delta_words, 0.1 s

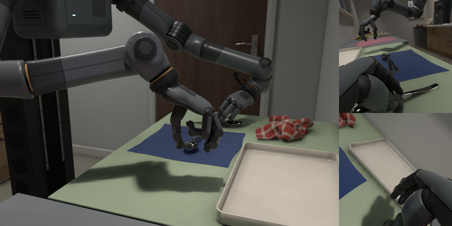R 53 242 652, 0 100 -1, 99 0 -13, 42, tips 17 17 124, 26 76 125, 6 76 125, -13 41 67. L 173 312 1076, -60 80 -2, 32 26 91, 0, tips 17 -41 123, 24 -55 124, 6 -54 124, -13 -40 64. Base. Camera 333, 0 26 97, 100 0 0

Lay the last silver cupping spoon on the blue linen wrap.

R open 1t500500500i500500500m500500500r500500500 L up 17 near 1 tipaway 0t501491497i500505498m500506497r500500498 B500500500
